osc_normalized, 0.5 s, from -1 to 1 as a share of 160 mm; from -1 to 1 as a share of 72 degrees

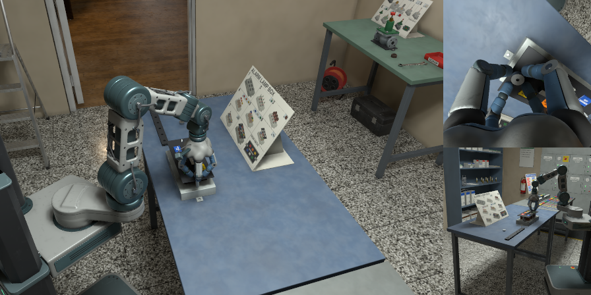R 458 -151 107, 0 0 -100, 66 75 0, 31, tips 0 -25 157, 24 0 157, 0 25 157, -25 0 157. Base. Camera -320 -921 1045, 61 52 -60, 67 -75 3

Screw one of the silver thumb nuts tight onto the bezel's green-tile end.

[-0.004, 0.000, -0.003, 0.001, -0.005, 0.827, 0.62, 0.000, 0.000, 0.000, 0.000, 0.000, 0.000, 0.000, 0.000, 0.000, 0.000, 0.000, 0.000, 0.000, 0.000, 0.000]
